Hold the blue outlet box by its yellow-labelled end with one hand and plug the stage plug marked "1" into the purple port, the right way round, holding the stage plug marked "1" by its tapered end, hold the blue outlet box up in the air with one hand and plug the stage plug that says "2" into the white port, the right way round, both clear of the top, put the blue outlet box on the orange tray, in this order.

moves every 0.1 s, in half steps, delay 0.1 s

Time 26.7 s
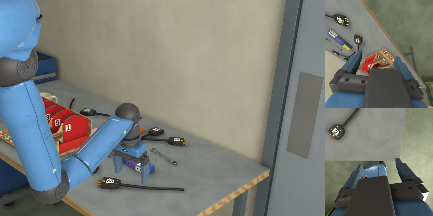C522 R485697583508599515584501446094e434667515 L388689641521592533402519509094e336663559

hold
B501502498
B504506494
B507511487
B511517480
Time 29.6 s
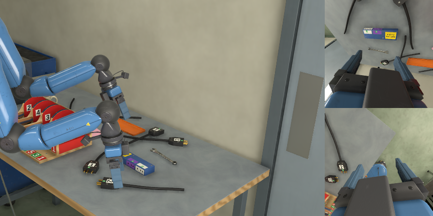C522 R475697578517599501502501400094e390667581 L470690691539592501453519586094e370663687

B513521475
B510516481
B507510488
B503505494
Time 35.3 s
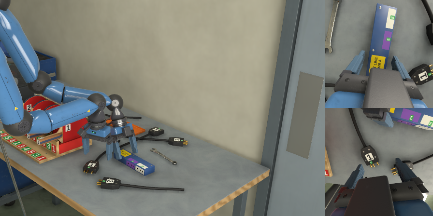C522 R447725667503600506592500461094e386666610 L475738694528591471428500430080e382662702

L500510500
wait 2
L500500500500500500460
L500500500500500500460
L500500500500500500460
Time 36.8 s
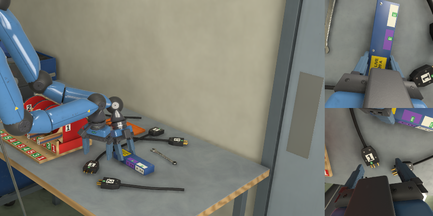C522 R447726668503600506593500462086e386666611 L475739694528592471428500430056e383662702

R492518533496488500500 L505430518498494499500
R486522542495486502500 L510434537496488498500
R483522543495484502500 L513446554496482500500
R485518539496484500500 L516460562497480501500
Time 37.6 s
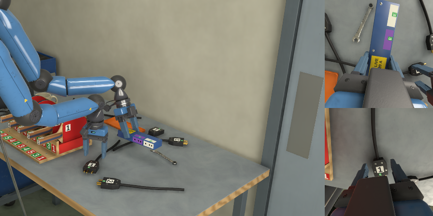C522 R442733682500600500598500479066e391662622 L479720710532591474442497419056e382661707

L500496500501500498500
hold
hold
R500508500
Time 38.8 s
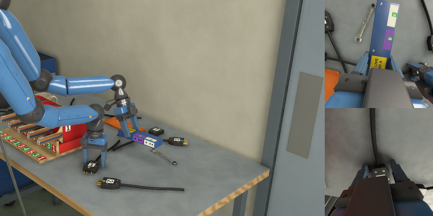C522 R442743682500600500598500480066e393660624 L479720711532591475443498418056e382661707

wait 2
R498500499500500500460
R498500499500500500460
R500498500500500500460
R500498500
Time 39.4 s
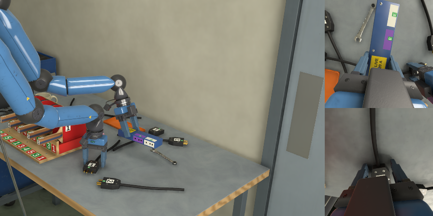C522 R442743682500600500598500480059e393660624 L479720711532591475443498418056e382661707

R500498500500500500460
R498500499500500500490
R498498499500500500490 L499496497
R498498499500500500490 L502492496498498499500
R499496502 L503486493501496498500
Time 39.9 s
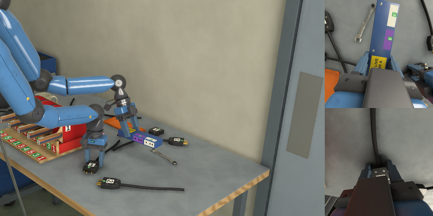C522 R442743682500600500598500480048e393660624 L479720711532591475443497418056e382661707

R500480500 L508472486503492499500
R500460500 L511462481504486500500
R503442497500504500500 L513452482505482498500
R507430494502512501500 L508452482505478498500
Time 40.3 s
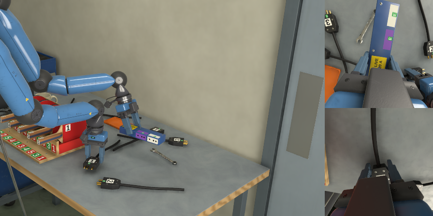C522 R442737682500600500598500479048e392661623 L482713708534592480450500413056e383661705

R516444490501522503500 L501456487503476497500
R525466489501528503500 L497464497502476496500
R529482489501534503500 L491474505502476496500
R531488485501536503500 L486482511500476496500
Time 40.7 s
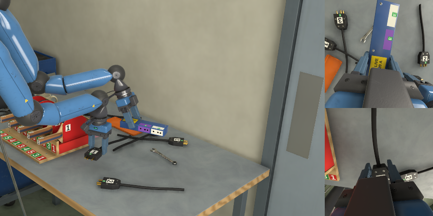C522 R446727680499600501593502462048e392661621 L482705706539592490467503406056e381662702

R529488484501536503500 L482486516500476496500
R529488484504536502500 L476490520499474497500
R530488483504536502500 L471494520499474497500
R530486483501536503500 L468500523499476497500
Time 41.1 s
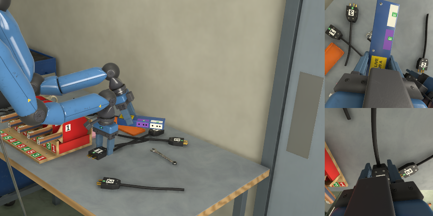C522 R453725677497600504578505438048e396660620 L477703710542591498487504401056e376665702

R529486484501536503500 L467502525499476497500
R529486484503536503500 L465506524499474497500
R531484485503536503500 L463508523499474497500
R531482485501536503500 L462508520499476497500
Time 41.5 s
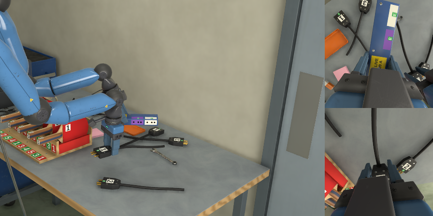C522 R460722673496600506557508418048e400659620 L470704715542590505507503400056e368667701

R531480485501536503500 L459510514498476499500
R530480487503536503500 L456512511498476499500
R528478491503536503500 L456514504499476497500
R529476493503534503500 L457516498499474497500
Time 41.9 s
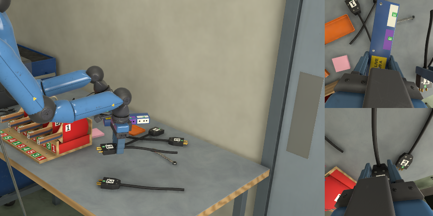C522 R467718670495599509532510406048e404657619 L461707718541590512526501403056e360669700

R528474497503536503500 L457518489496474498500
R526472501501536503500 L456518480496476498500
R524472506501536503500 L459518464499476497500
R519474511501536503500 L460518451502478496500
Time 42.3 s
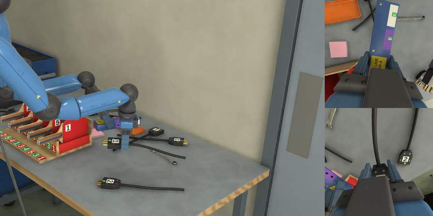C522 R473712670495599512505512401048e408655620 L451712715539590519544499410056e350670698

R516480514499536502500 L466514445502482496500
R511488514497536501500 L473510444501484494500
R508494512496536500500 L479508453501488494500
R504500511496536500500 L484504467500494496500
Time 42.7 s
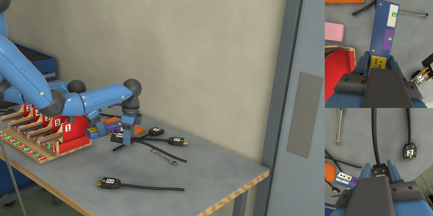C522 R477709673497599511476511403048e412652622 L445715703539588525557499418056e343670698

R501504507496536498500 L491502481499496497500
R500508504496536498500
R500510504496534498500 L499498497
R499512502496534498500
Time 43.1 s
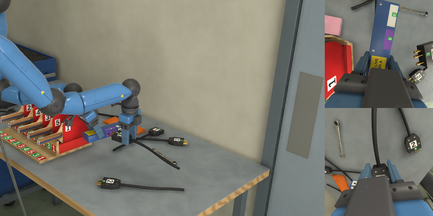C522 R477711675501600508450508413048e411652624 L443716700539588526559497419056e341670698

R498514499495536498500
R499516497495536496500
R497514503497534497500
R490512507497530497500 L498496499503500499500
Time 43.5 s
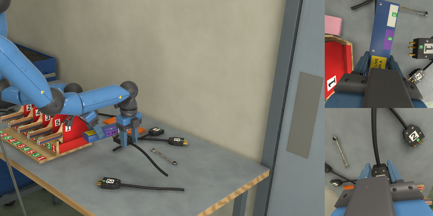C522 R477714675505600504429506430048e410652625 L443716699539588526559497419056e341670698

R484508517499520497500
R479506523500512500500
R481502522
R489498515
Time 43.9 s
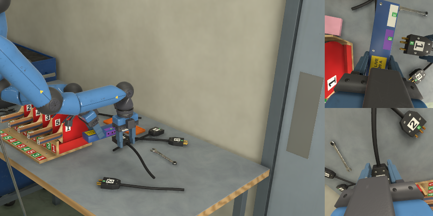C522 R474716679506600503420507441048e408652626 L443716699539588527559498419056e341670698

R495498506
hold
hold
R496496505
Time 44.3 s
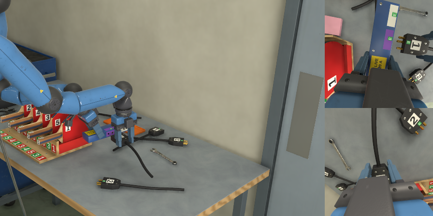C522 R473716680506600503420507441048e408652627 L443716699539588527559498419056e341670698

R492494507
R491496509
R492498507
R492498507
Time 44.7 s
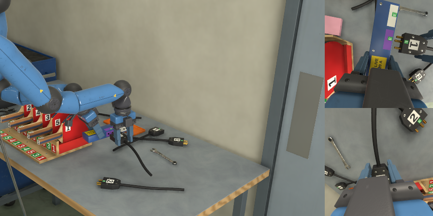C522 R471716682506600503420507441048e408652628 L443716699539588527559498419056e341670698

R493498506
R493500506
R494500508
R493498510
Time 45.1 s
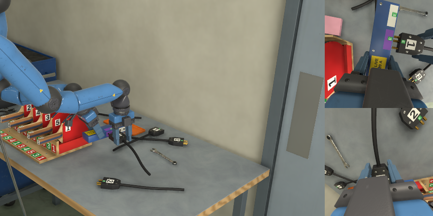C522 R470716684506600503420506441048e407652629 L443716699539588527559498419056e341670698

R491496509 L501498498501502498500
R491498509 L502496496499504497500
R490498513 L503496493
R489498515503498503500 L506494492499506497500
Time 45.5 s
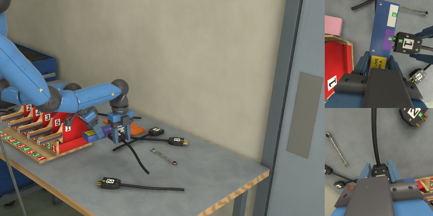C522 R469716685507600502420507441048e407652629 L443716700539588526559498419056e341670698

R486498516505498504500 L508494488499510497500
R486496518 L509494484500516496500
R485496519505498502500 L510494483498522495500
R484494521504498502500 L511492481498526495500
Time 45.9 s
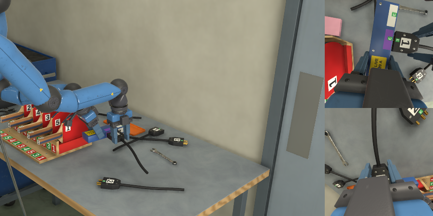C522 R468716686506600503420507441048e406652630 L443716699540588526557499418056e341670698

R484494521 L511492481500526496500
R484498521506498505500 L511492481498522495500
R484500521509498509500 L513494480498518495490
R487496518506498505500 L513494482498514495490
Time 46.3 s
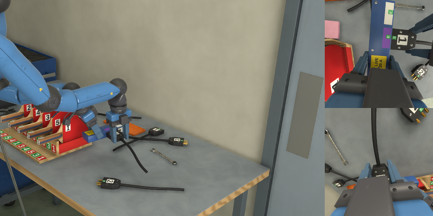C522 R467716687506600503420507441048e406652630 L442716699541588524551499414059e340670699

R487492518502498501500 L513494482496514494490
R485496519505498504500
R484498521509498509500
R485498519508498506500
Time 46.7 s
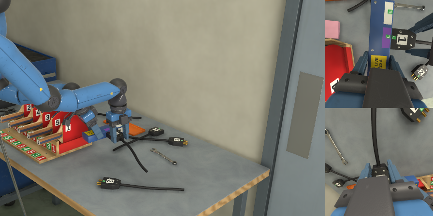C522 R467716688506600503420507441048e406651631 L442716699541588524551499414059e339670699

R485494519505498502500
hold
L515492481
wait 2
R487496514505500504500 L515494485496508494500
